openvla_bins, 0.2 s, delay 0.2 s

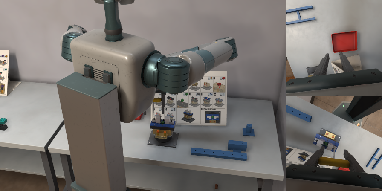R 55 80 1774, 5 85 52, -100 6 -2, 79. L -40 31 1954, 4 85 52, 23 -51 83, 42. Base. Camera 2019, -4 -85 -52

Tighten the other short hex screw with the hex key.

128 128 128 132 206 175 138 128 128 128 128 128 128 84 128 128 128
